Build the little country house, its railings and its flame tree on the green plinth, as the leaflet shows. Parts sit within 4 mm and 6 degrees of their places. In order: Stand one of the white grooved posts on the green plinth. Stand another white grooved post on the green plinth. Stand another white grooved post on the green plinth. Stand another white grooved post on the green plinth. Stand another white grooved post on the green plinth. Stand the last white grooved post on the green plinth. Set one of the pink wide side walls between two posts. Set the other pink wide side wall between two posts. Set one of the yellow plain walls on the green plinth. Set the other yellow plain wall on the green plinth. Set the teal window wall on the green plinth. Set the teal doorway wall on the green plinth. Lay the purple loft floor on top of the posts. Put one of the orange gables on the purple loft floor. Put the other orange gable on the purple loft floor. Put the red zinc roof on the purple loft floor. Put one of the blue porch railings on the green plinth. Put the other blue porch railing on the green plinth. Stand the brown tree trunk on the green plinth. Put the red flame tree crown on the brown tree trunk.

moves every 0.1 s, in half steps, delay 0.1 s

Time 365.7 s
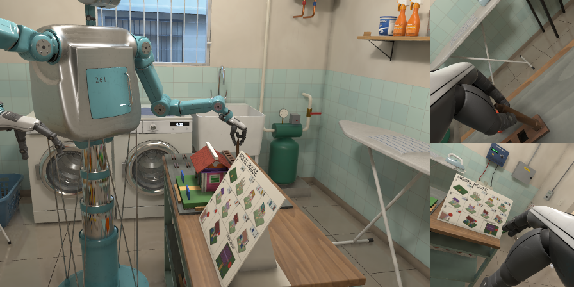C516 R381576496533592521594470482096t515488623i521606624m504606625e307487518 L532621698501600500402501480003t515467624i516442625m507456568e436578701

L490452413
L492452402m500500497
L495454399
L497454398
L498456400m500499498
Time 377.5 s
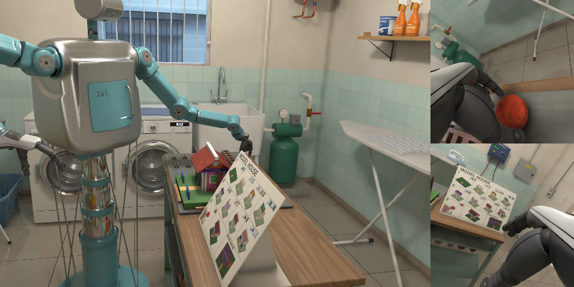C516 R381589496533592521594470482096t515488623i521606624m504606625e308499517 L544648725500600500438500422042t515491624i515412626m506456574e458580699

L500504500t500496500i500503500
Li500503500
Lt500497500i500503500
Lt500502500i500504500
Lt500498500i500502500
Lt501492500i501507500m500500498
Lt501486499i501510499m500500497
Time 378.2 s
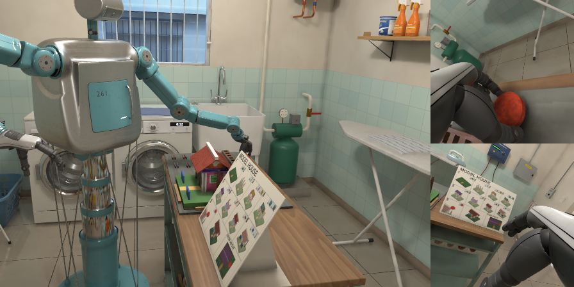C516 R381589496533592521594470482096t515488623i521606624m504606625e308499517 L544649725500600500438500422036t515488624i515417626m506456574e459580699

Li501511499m500500497
Lt501486498i501513499m500500497
Li501514499m500500497
Lm500500497
Lt500487498m500500497
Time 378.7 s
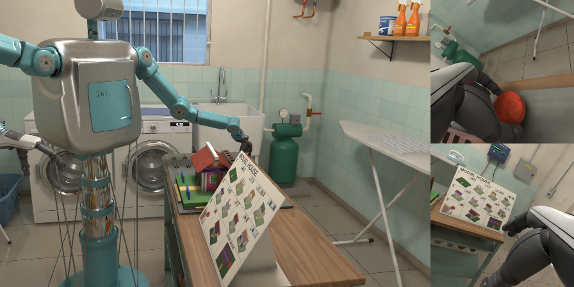C516 R381589496533592521594470482096t515488623i521606624m504606625e308499517 L544649725500600500438500422033t516485624i516417626m506456569e459580699

L498486494
L496470485500502500500m500500497
L489460461500508500500
L481456434500514500500m500500497
L475454416500516500500
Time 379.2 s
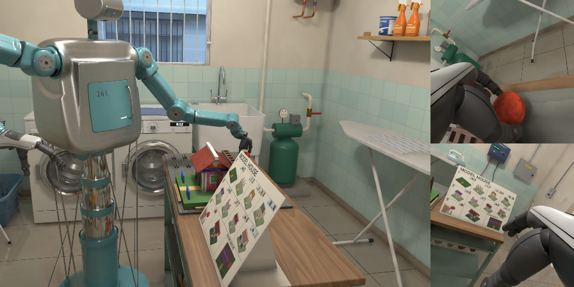C516 R381589496533592521594470482096t515488623i521606624m504606625e308499517 L543643719500600500435500424033t515485624i516417626m506456565e455583700

L474452407500516500500
L471454404498518501500m500499499
L471456404500518503500
L473454403500518503500
L475454402500518500500e492510479
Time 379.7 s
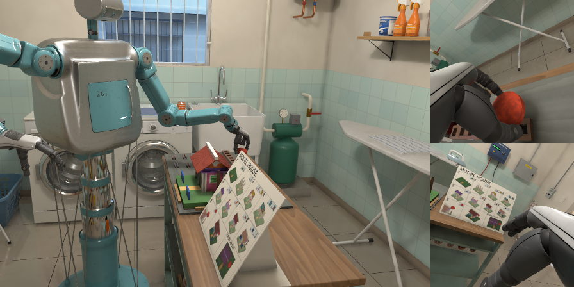C516 R381589496533592521594470482096t515488623i521606624m504606625e308499517 L535630694500600500424500435033t515485624i516417626m506455563e445589696

L473456400500518500500e496508478
L472456401498518501500
L473454403498518501500
L475454402500518500500
L473456400501518502500
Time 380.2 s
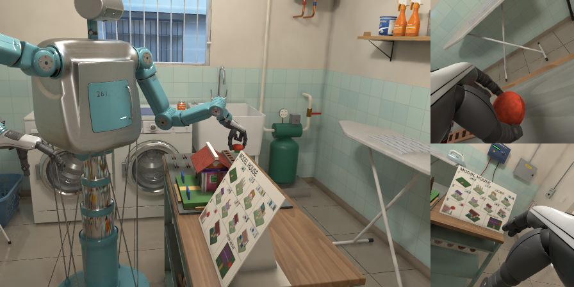C516 R381589496533592521594470482096t515488623i521606624m504606625e308499517 L528618667501600500414501449033t515485624i516417626m506455563e444592689

L472458401500518503500
L473458403498518501500
L472458401500518500500
L473460400500518500500e516490451
L473464400498518501500e518488450
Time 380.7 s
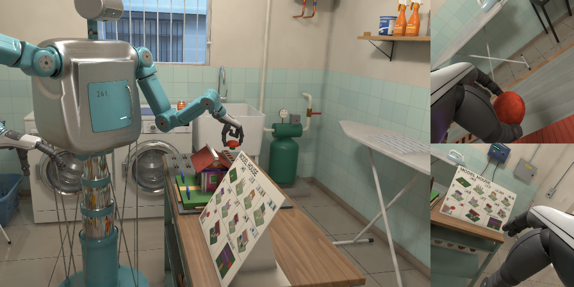C516 R381589496533592521594470482096t515488623i521606624m504606625e308499517 L520605638501600500406501466033t515485624i516417626m506455563e448590673

L472468399498518501500
L471470397500520500500
L471474397500520500500
L471482397500518500500
L469494398500518500500
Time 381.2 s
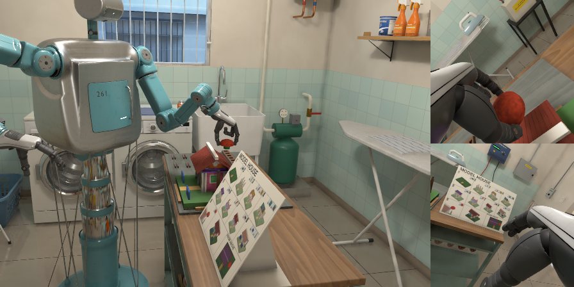C516 R381589496533592521594470482096t515488623i521606624m504606625e308499517 L513598613501600500402501481033t515485624i516417626m506455563e450587660

L471510400498518501500
L477532418498516501500
L482550439499514498500e493498490
L489558466499510498500e504502512
L496552488e504506519
